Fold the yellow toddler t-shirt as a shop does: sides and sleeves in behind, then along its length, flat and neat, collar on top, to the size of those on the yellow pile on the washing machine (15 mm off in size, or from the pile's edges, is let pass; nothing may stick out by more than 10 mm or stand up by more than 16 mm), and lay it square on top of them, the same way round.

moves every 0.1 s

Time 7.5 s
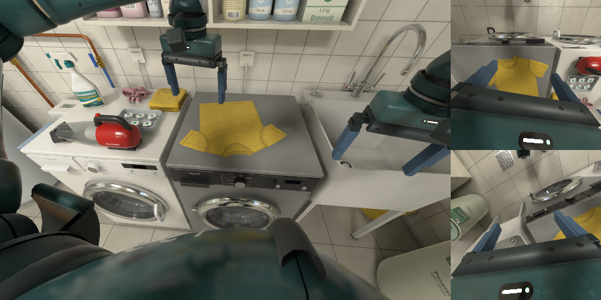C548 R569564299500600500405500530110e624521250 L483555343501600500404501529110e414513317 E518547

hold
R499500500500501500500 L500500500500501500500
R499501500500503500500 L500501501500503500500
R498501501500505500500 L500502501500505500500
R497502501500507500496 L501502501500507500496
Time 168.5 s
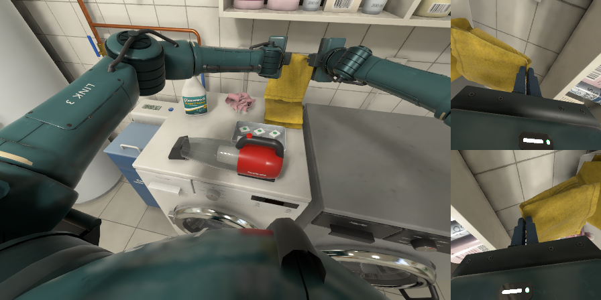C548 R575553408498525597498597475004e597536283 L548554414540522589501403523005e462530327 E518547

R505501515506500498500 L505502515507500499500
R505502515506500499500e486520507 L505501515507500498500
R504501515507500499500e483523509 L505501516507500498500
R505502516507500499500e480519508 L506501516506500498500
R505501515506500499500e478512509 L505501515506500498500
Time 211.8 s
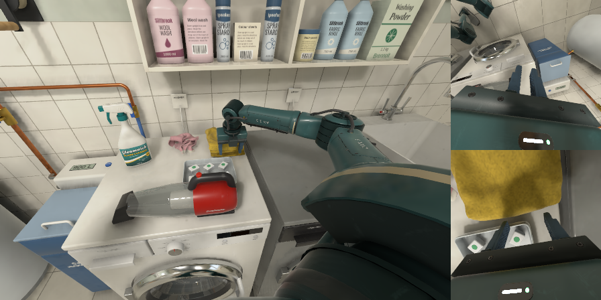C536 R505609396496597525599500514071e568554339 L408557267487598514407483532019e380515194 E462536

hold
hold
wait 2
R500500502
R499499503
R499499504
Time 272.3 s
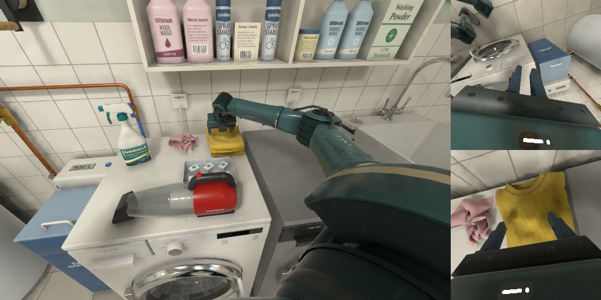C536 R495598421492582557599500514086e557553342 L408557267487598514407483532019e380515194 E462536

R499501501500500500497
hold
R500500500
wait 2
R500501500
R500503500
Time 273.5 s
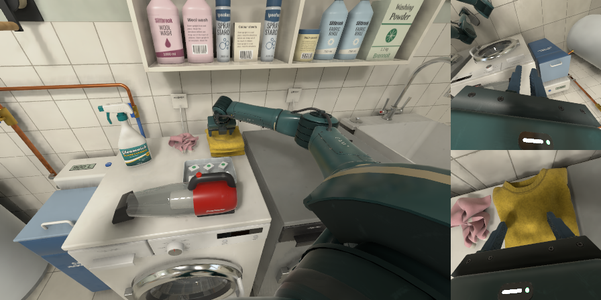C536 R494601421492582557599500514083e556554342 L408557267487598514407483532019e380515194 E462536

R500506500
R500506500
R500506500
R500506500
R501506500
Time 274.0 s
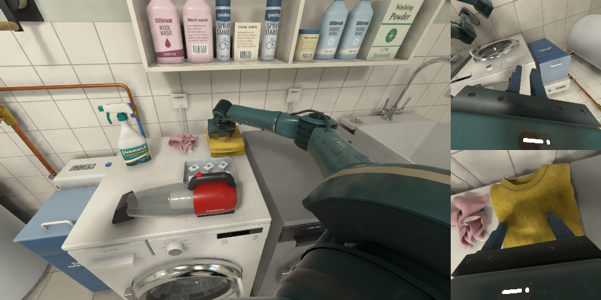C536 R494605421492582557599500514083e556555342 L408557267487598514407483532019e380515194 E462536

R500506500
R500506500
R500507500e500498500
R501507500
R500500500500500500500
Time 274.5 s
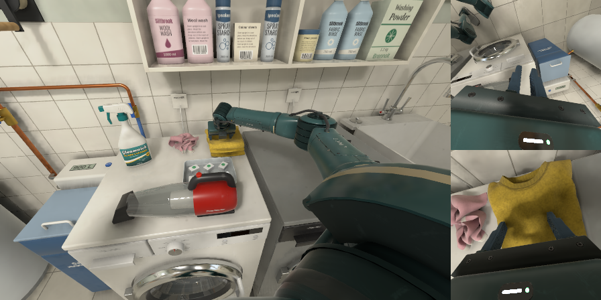C536 R494606421492582557599500514083e556555343 L408557267487598514407483532019e380515195 E462536

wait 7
R500502500
hold
hold
hold
hold
R501498500499500500500
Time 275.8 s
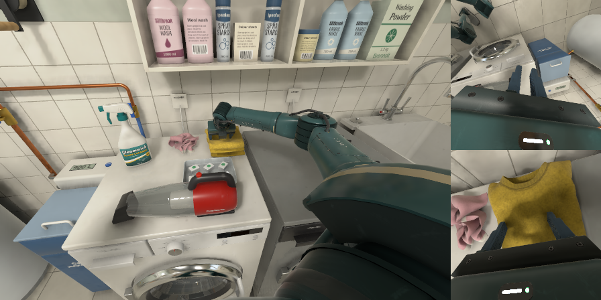C536 R494606421492582557599500514083e556555342 L408557267487598514407483532019e380515195 E462536

R501495500
R500489500
R500485500
R500484501
R500487501
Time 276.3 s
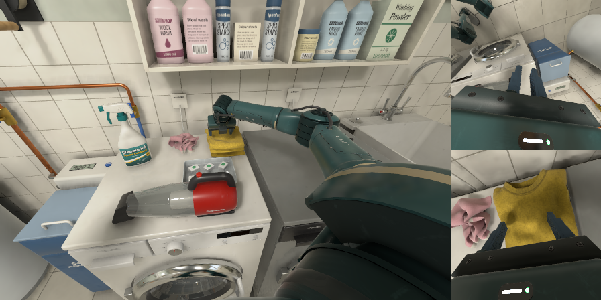C536 R495600421492582557599500514083e556553343 L408557267487598514407483532019e380515195 E462536

R499492501
R500497502500499500504
R500500505
R501500509500500500509
R501500512
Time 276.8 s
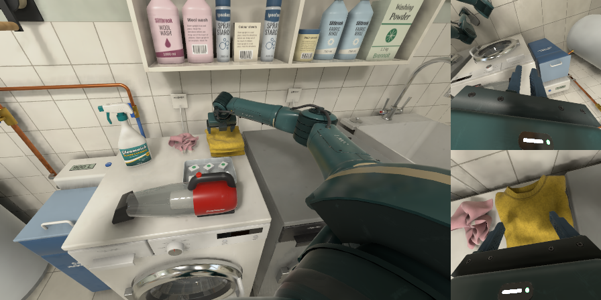C536 R495598424492582556599500515092e555552343 L408557267487598514407483532019e380515194 E462536

R502500515500500500506
R502500518
R502500520500500500505
R502501520
R502501518500500500503
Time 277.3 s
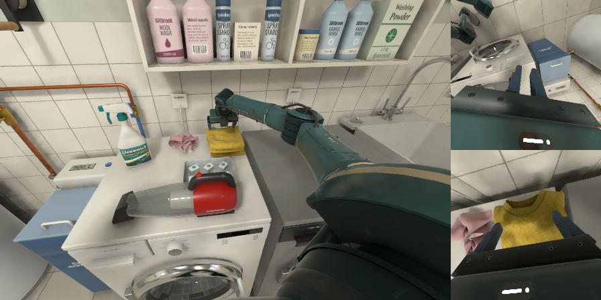C536 R496599434491582556599500515106e547552344 L408557267487598514407483532019e380515194 E462536

R502500515
R501499511
R500499506
hold
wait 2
R501502500
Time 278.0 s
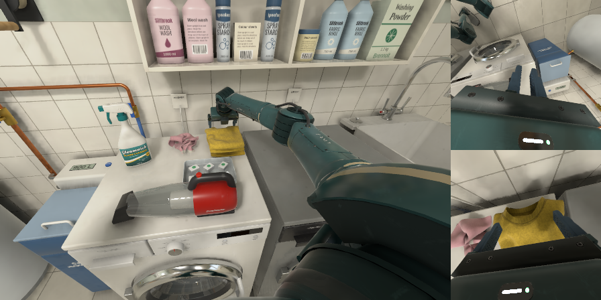C536 R496599438491582556599500515106e542552344 L408557267487598514407483532019e380515194 E462536

R501504500
R500506500
R500506500
R500506500
R500506500
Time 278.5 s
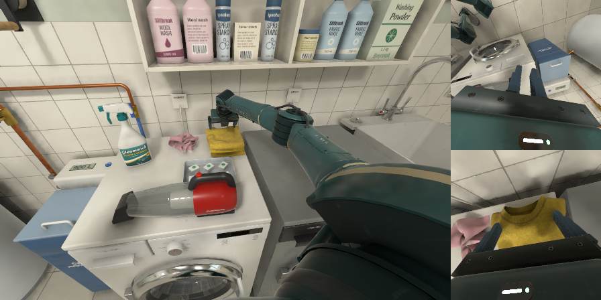C536 R496601438491582556599500515106e541553344 L408557267487598514407483532019e380515194 E462536

R500506500
R500506500
R500506500501501500500
R500506500
R500506500
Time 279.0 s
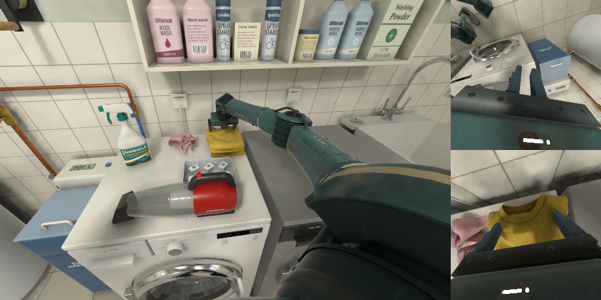C536 R496604438492582557599500514106e541555344 L408557267487598514407483532019e380515194 E462536

R500506500
R500507500
R500507500
R500507500
R500508500
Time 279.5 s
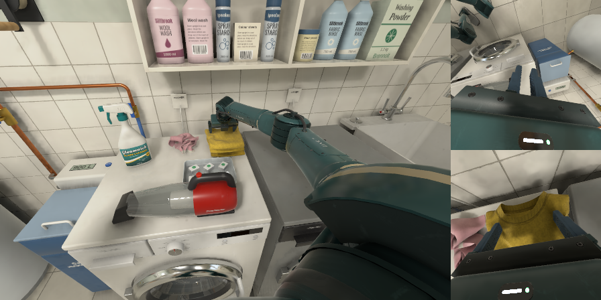C536 R496607438492581557599500514106e541556344 L408557267487598514407483532019e380515195 E462536

R500500500
hold
hold
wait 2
R500502500
hold
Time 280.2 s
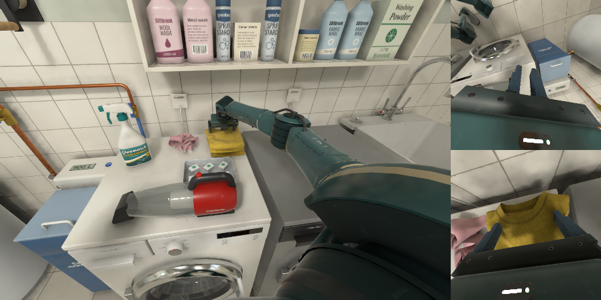C536 R496606438492582557599500514106e541556344 L408557267487598514407483532019e380515195 E462536

R501500499
R501499500
R500497500
R500495500
R500493500
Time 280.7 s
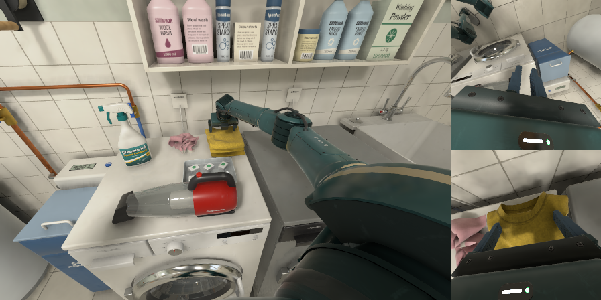C536 R496605438492582557599500514106e541555344 L408557267487598514407483532019e380515194 E462536

R500492500
R500492500
R500493500
R499494500
R499494500
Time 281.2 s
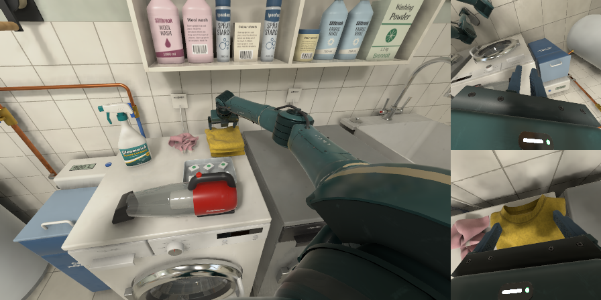C536 R496601438492582557599500514106e542553344 L408557267487598514407483532019e380515194 E462536

R500495500
R500496500
R500497500
R500497500
R500497501
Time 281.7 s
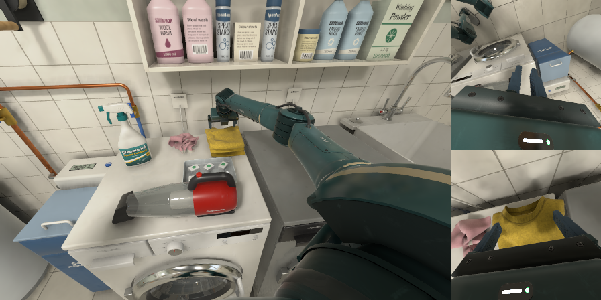C536 R496599438492582557599500514106e542553344 L408557267487598514407483532019e380515194 E462536

R500498500499500500463
R499499499
R499500498500500499460
R499500498500500499460
R499500498500500500460
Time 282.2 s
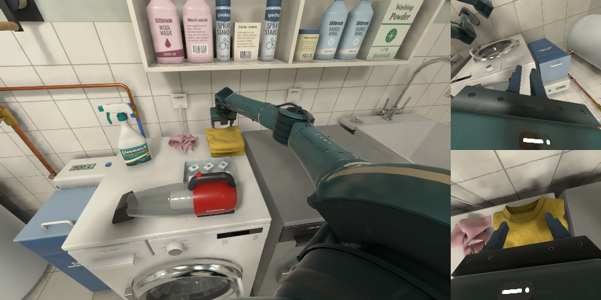C536 R496599437493582556599499514076e542552344 L408557267487598514407483532019e380515194 E462536

R499500499500500501464
hold
hold
hold
hold
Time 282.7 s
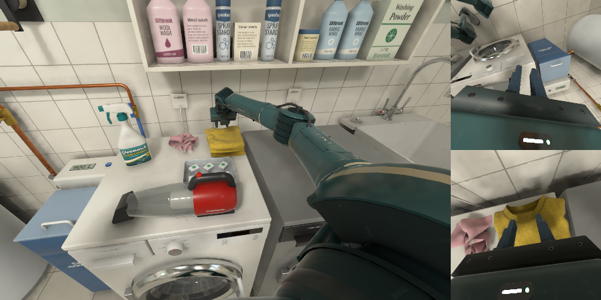C536 R496599437492582556599500514040e542552344 L408557267487598514407483532019e380515194 E462536

R500502500
R500505500
R500506500
R500506500
R500506499
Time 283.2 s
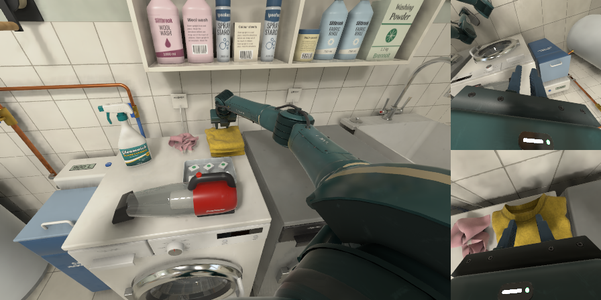C536 R496601437492582556599500514040e542553344 L408557267487598514407483532019e380515194 E462536

R500507499
R500507500
R500506501
R500506500
R500506500
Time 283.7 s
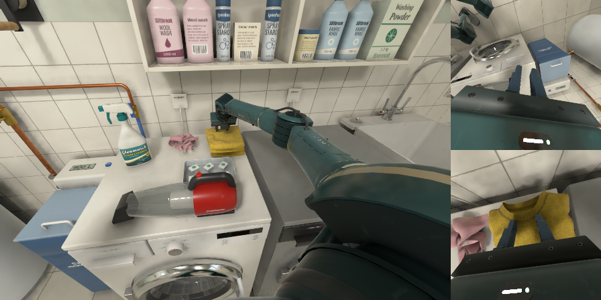C536 R496604437492582556599500514040e542555344 L408557267487598514407483532019e380515194 E462536

R500506500
R500506500501499499500
R500506500
R501507500500500500500
R500508500
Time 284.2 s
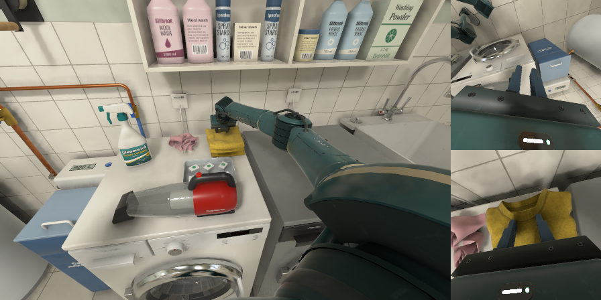C536 R496607437492582557599500515040e542556344 L408557267487598514407483532019e380515195 E462536

R500501500500500500500
hold
hold
hold
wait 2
R501501500
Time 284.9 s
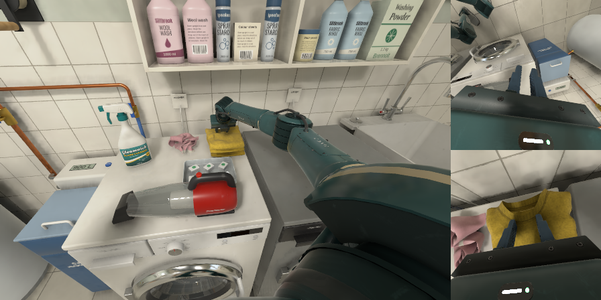C536 R496606437492581557599499515040e542556344 L408557267487598514407483532019e380515195 E462536

R501499500499500500500
R501497500
R500493500499501500500
R500489501
R500487501
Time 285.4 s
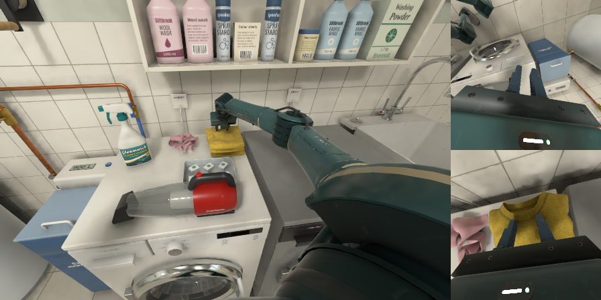C536 R496603437492582556599499514040e542554344 L408557267487598514407483532019e380515194 E462536

R500487500499500501500
R500488500
R500489500500500500506
R500490498501500500500
R501491496501500500519
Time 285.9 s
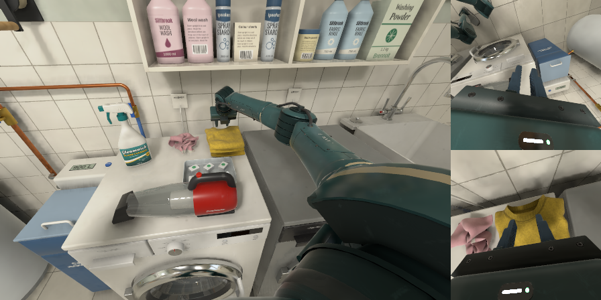C536 R496597436492582556599500514040e543552344 L408557267487598514407483532019e380515194 E462536

R502492493502500500500
R502492491502500500536
R502493488502500501500
R502493487503500501534
R503495487503500501500
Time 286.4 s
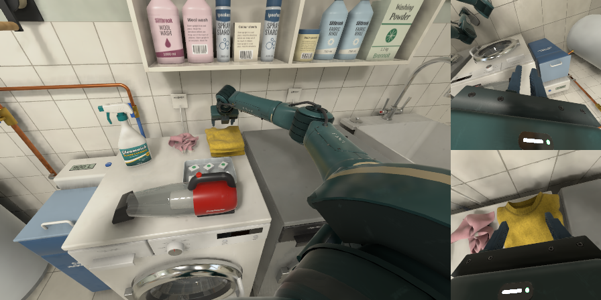C536 R497593430491579560599500514080e552551343 L408557267487598514407483532019e380515194 E462536

R503496487503500501524
R502497490502500500500
R501498493502500500500
R500499496
hold
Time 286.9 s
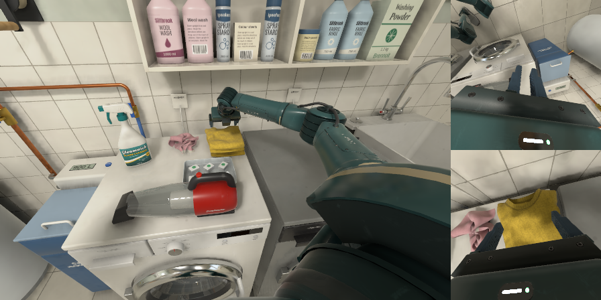C536 R498592426491577563599500514100e559551342 L408557267487598514407483532019e380515194 E462536

hold
hold
R500500496
R501499491500500500503
R503499486
R503499482500500500503
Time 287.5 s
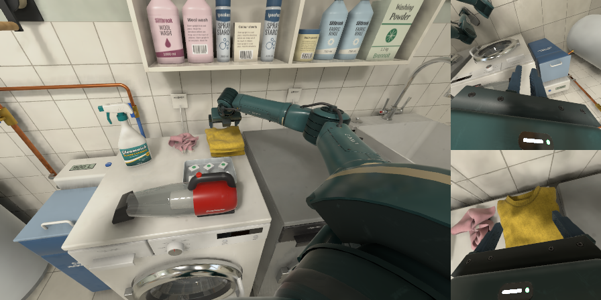C536 R499591423491577563599500514103e562551342 L408557267487598514407483532019e380515194 E462536

R502499480
R502499480
R503499481
R503499482
R502499484
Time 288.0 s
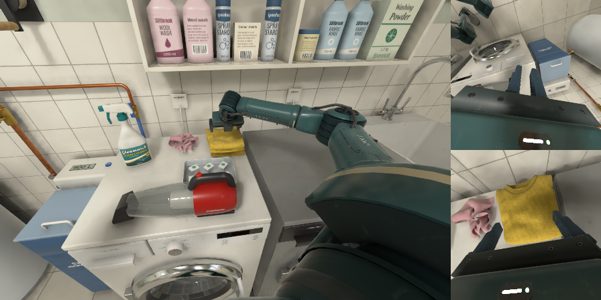C536 R500591413491577563599500514104e569551339 L408557267487598514407483532019e380515194 E462536

R501499488
R501499494
R500500498
hold
hold
R502497498 L500500500500500500503
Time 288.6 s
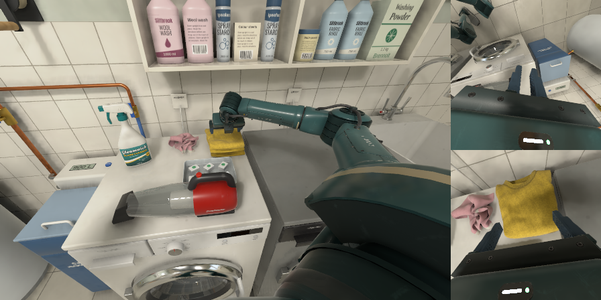C536 R500591409491577563599500514104e571550339 L408557267487598514407483532019e380515194 E462536

R505494495500500500503 L500500500500500500508
R509489492
R512486489 L500500500500500500507
R514483486
R517482484 L500500500500500500509
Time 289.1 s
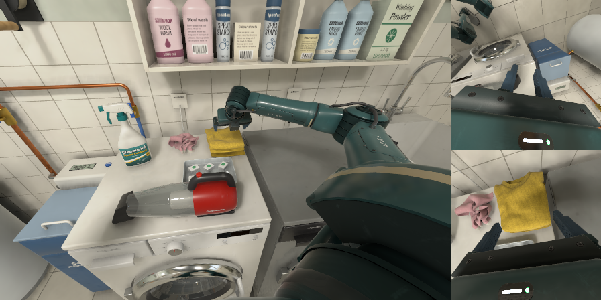C536 R506584403491577563599500514107e577548336 L408557267487598514407483532038e380515194 E462536

R520481482
R522481481 L500500500500500500509
R522483481
R522485481500499500500 L500500500500500500509
R523487481
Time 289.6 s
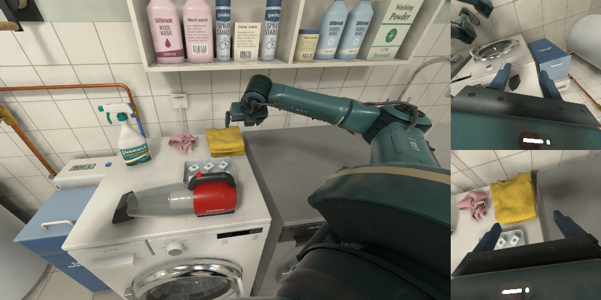C536 R518575393490576564599500515107e589545329 L408557267487598514407483532060e380515194 E462536

R524489482 L500500500500500500509
R525489482
R525490481500499500500 L500500500500500500509
R526490481500498500500
R526490482499498500500 L500500500500500500509
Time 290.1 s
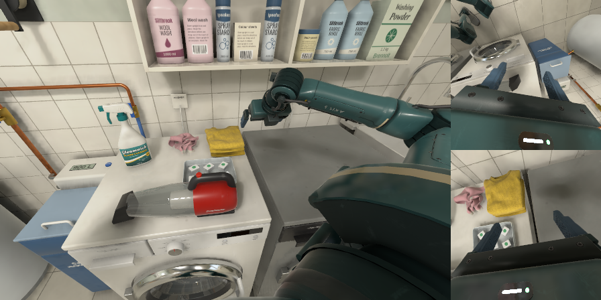C536 R531569383489576564599500517107e601542317 L408557267487598514407483532082e380515195 E462536

R527491482499498500500 L500500500
R528492482500497500500e521499469 L500500500500500500509
R529493481500497500500e520502466
R529494481500497500500 L500500500500500500508
R528495482500497500500 L500500500
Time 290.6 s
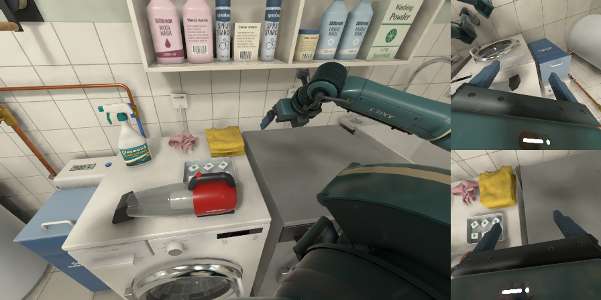C536 R546566373486576563598500522107e612541299 L408557267487598514407483532102e380515194 E462536

R527496483500497500500 L500500500500500500505
R524497485499497500500
R521498488 L500500500500500500503
R516499491500498500500 L500500500
R511500494
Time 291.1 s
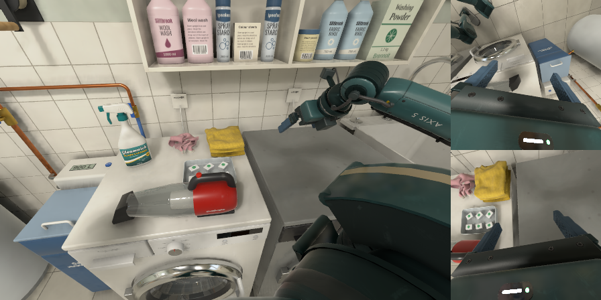C536 R557564366483576562596500527107e618542283 L408557267487598514407483532110e380515194 E462536

R506500497
hold
hold
hold
hold
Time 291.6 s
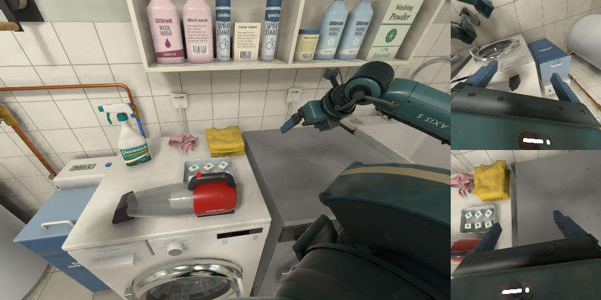C536 R558564366483576562596500527107e618542281 L408557267487598514407483532110e380515194 E462536

hold
hold
hold
hold
hold
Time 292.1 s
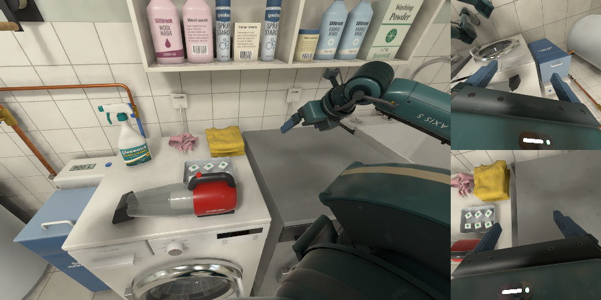C536 R558564366483576562596500527107e618542281 L408557267487598514407483532110e380515194 E462536

done
